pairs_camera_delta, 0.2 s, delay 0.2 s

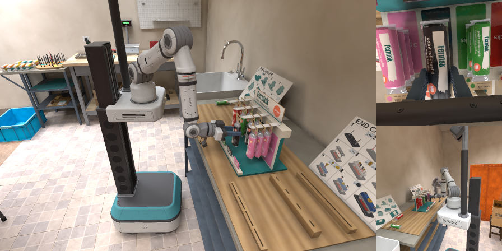R 231 27 974, 97 5 24, -18 -50 85, 36. Base. Camera 1491, -1 -86 -51

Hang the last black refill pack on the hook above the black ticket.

position x=+18 y=+2 z=+5 rotation rx=+0.0 ry=+0.1 rz=+0.1 grip=-4 | base forward=+0 left=+0 turn_left=+0.0
